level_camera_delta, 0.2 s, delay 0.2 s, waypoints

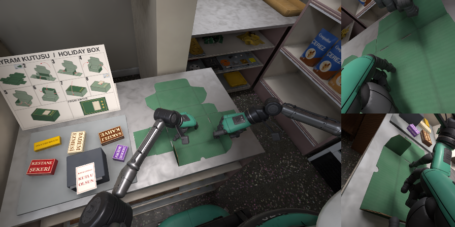R 258 637 338, -8 100 0, -99 -8 -13, 29, tips 16 17 106, 16 78 108, 6 44 74, -10 40 66, -21 39 60. L 108 684 383, 1 100 1, -85 2 -52, 72, tips 15 13 123, 15 -103 124, 6 -44 75, -10 -40 66, -22 -40 60. Base. Camera 696, 4 81 58, 100 -5 0

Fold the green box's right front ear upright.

R450530480500501500501t501499500i500500500m500500500r500500501l500500501 L499517499500501497486t501478504i501512503m499500499r500500499l500500500 B500500500
